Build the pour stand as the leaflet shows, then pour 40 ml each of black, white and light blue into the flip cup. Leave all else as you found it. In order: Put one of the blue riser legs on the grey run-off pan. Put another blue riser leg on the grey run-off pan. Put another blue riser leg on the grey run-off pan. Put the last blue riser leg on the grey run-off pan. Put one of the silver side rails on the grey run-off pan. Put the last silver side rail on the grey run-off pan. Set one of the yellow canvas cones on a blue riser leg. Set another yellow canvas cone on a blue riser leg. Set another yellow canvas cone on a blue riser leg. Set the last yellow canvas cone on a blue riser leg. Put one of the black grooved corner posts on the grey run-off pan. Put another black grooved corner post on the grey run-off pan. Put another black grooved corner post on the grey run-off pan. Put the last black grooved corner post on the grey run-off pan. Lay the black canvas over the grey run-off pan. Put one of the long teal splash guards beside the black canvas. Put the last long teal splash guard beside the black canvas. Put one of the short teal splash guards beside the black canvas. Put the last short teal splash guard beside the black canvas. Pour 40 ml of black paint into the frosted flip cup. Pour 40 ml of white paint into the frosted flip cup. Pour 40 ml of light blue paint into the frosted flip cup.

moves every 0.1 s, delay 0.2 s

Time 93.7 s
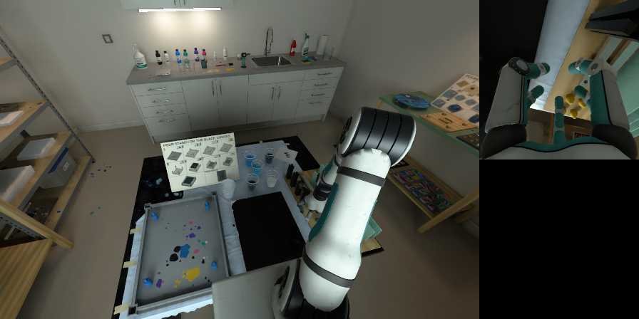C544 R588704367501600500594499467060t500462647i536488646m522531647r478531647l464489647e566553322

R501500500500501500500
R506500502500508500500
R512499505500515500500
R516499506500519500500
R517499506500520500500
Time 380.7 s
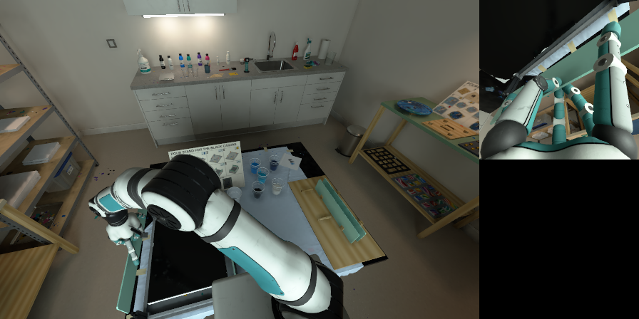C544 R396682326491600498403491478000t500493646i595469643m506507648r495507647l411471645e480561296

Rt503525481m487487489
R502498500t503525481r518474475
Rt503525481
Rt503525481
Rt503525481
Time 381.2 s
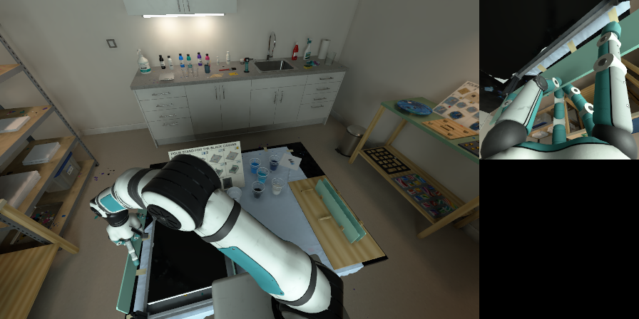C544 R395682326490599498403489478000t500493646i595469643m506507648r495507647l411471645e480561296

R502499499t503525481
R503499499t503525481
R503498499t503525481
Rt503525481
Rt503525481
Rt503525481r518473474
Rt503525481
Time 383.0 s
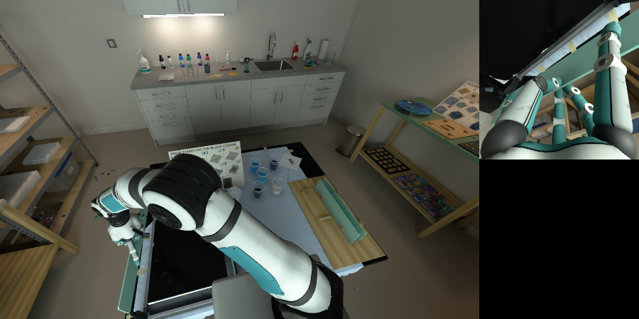C544 R396683326490599498403490477000t500494646i595469643m507508648r495507647l411471645e480561296

R502500499t504525481
Rt504525481
Rt504525481
Rt504525481
Rt504525481
Rt504525481
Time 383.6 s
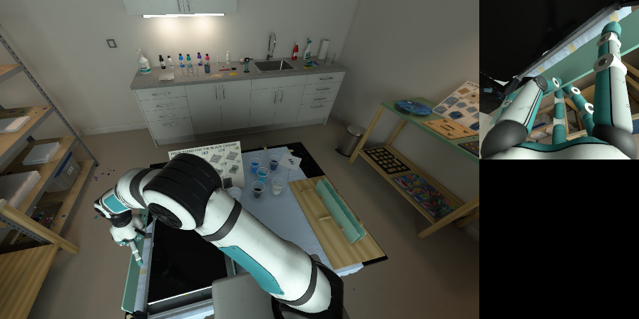C544 R397684326490599497404490476000t500494646i595469643m507508648r495507647l411471645e480561296

Rt504525481
R501498499501500500500t504525481
R501499499t504525481r518472473
R502501499t504525481
R502503500t504525481
R501504500t504525481
R501503501t504525481m487489491
R501501502t504525481
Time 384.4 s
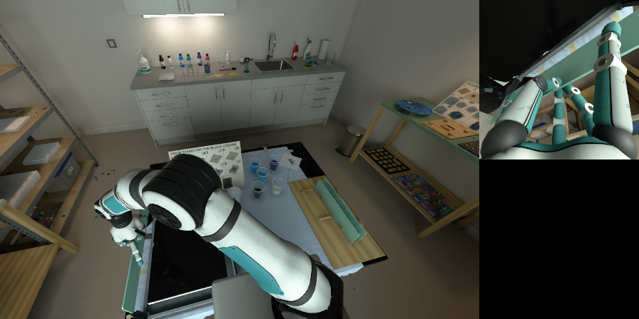C544 R397685326490599498403490476000t500494646i595469643m507508648r495507647l411471645e480561296

R501500502t504525481m487489490r518472472
R501500500t503523483m484479480r514475478
R501500498501501501500t503523483
R501501497t504524482m483482482r516474476
R502501497501500500500t504524482m484483483
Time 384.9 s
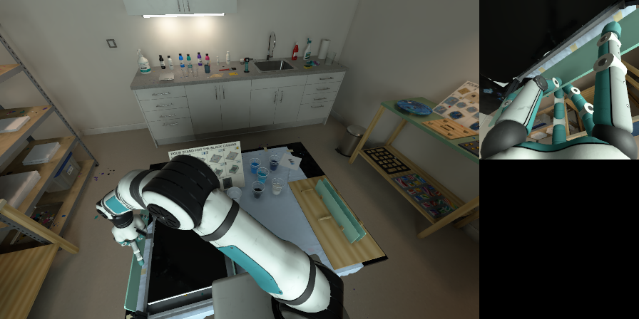C544 R397686327490599498403490476000t500493646i595469643m506507648r495507647l411471645e479562297

R502501498t504524482
Rt504524482
R501500499t504524482
Rt504524482
Rt504524482
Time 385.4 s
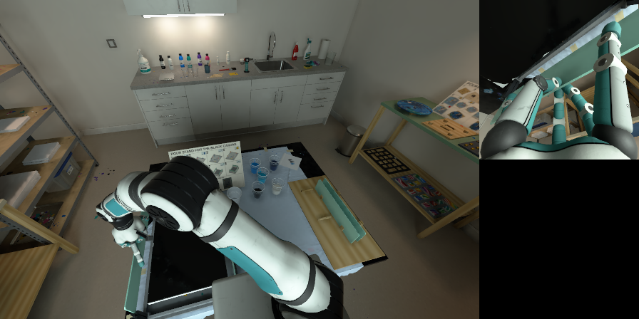C544 R397688327490599499403490476000t500493646i595469643m506507647r495506647l411471645e479562296

Rt504524482
Rt504524482r516473475
Rt504524482
R501501499t504524482
R501504499t504524482
R501506499t504524482
R501506499t504524482
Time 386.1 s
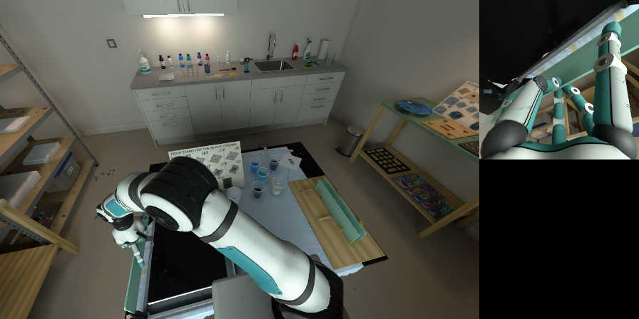C544 R397689326490599499403490476000t500493646i595469643m506507647r495506647l411471645e478563296

R501506499t504524482
R500506499t504524482
R500505500t504524482
R501503500t504524482
Rt504524482r515473475
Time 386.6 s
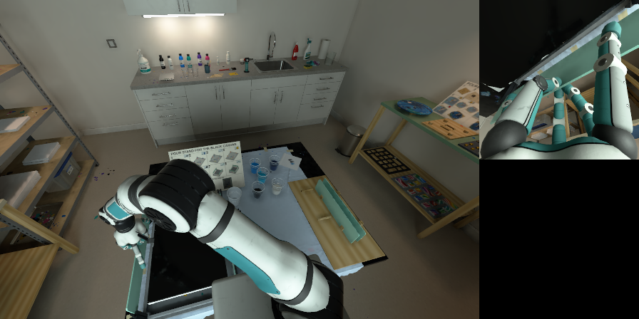C544 R397693326490599499403490476000t500493646i595469643m506507647r495506647l411471645e477565297

Rt504524482
R501498499t504524483
Rt504524483
R501502499501500500500t504524482
R501511499t504524482m484483484
R500517498502500499500t504524482r515472475
R499516499502500497500t504524482
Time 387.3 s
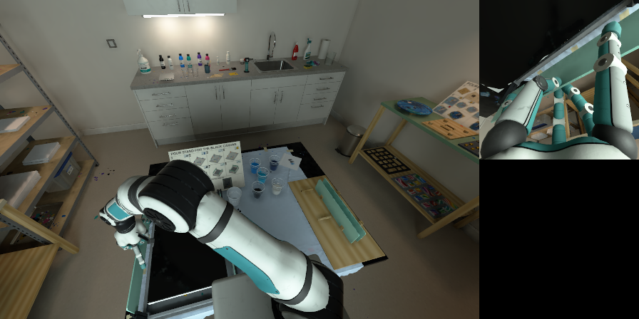C544 R397694326490599500403490476000t500493646i595469643m506507647r495506647l411471645e476566297

R500513499502500494500t504524482
R500510499502500493500t504524482
R501508498502500493500t504524482
R501507499502500493500t504524482
R501508500502500493500t504524482
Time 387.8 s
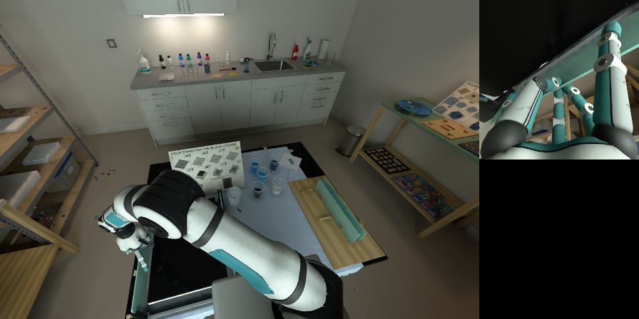C544 R396702326498600503403498476000t500493646i595469643m506507647r495506647l411471645e471573297

R501508499502500493500t504524482
R501507499502500494500t504524482
R501506499501500495500t504524482
R501507499t504525482m484484484
R501505499t504525482
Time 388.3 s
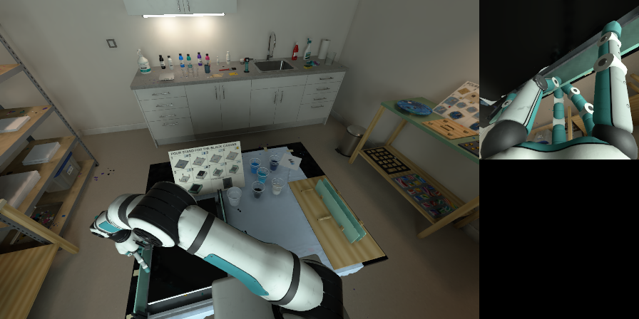C544 R397707326510599506404511475000t500492646i595469643m506507647r495506647l411471645e466580296

R501503499t504525482
Rt504525481m484484485
Rt504525481
R502499500t504525481
Rt504525481
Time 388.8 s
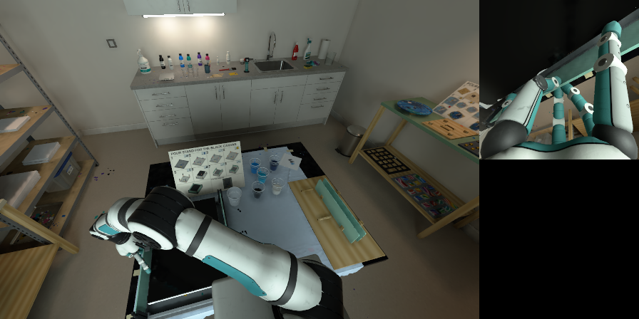C544 R396710326512599506404513475000t500492647i595469643m506506647r495506647l411471645e465583297

Rt504525481m485484485
Rt503521485m487487488r513478481
Rt501508495i501499499m495495496r505490494
Rt500499500i501500500m500501500r499500500
Ri501500500r500501500
Rm500501500r500501500
R501500499t500500499r499500499
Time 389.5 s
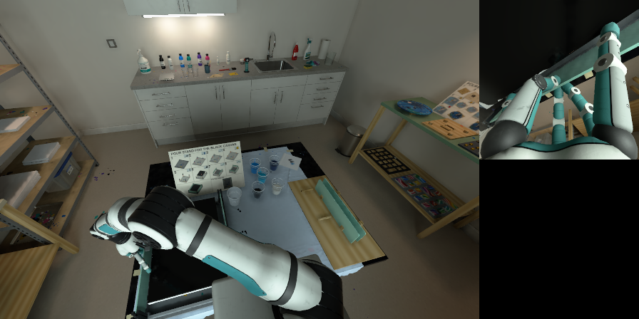C544 R397710326512599506404513475004t500490647i594469644m507508648r494507647l411471645e465583297

Rt500498499i504499497m500502499r498502499l496499498
Rt500494499i507497495m502504499r497505499l490497495
Rt500494499i509497494l487496492
Rt500497500i513495490l487496492
R501497499i510497493l488496491
R501485499i511496490l491497493
